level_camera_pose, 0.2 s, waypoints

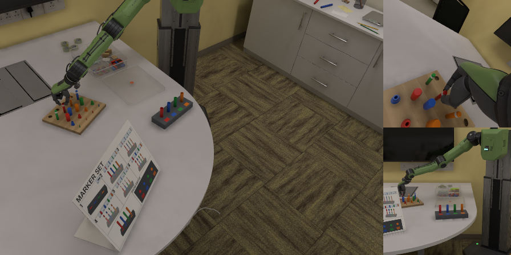R -552 1167 1300, 0 100 0, -99 0 -12, 6, tips 15 31 124, 15 61 126, 6 44 74, -10 40 66. Base. Camera 1247, 6 70 71, 100 -8 0
R362792575500600500401500488006t500500500i500500500m500500500r500500500 B500500500

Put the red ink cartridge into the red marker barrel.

R362792575500600500401500487000t500504500i501494500
